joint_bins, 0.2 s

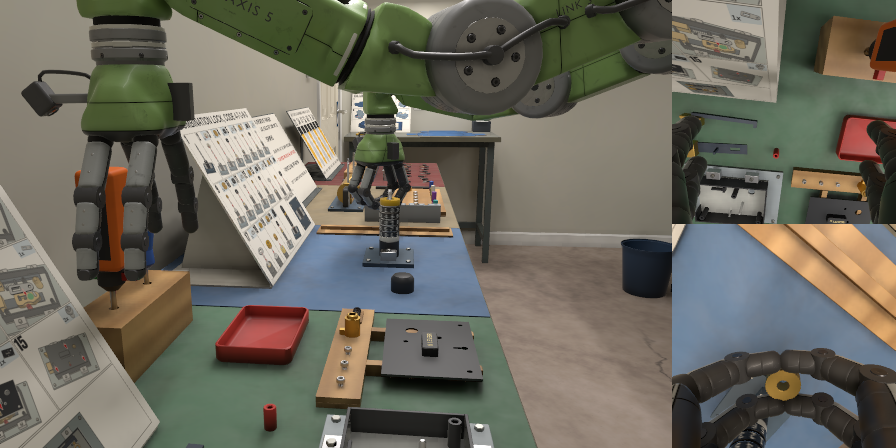R joints 3 -18 74 44 137 124 -112, 495 -219 74, 1 0 -100, -41 -91 0, 0, tips 18 -8 130, 18 4 131, -18 6 131, -18 -6 131. L joints 42 -35 92 59 114 155 -165, 344 435 178, 0 0 -100, 54 -84 0, 126, tips 18 74 147, 18 -74 147, -18 -74 147, -18 74 147. Torso joints 796. Base. Camera -80 744 306, 56 -80 -23, -82 -58 -1

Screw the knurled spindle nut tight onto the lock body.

121 107 162 127 115 147 69 0 128 128 128 128 128 128 128 128 128 128 128 128 128 128 128 128 128 128 128 255 128 128 128 128 128 128 128 128 128 128 128 128 128 128 128 128
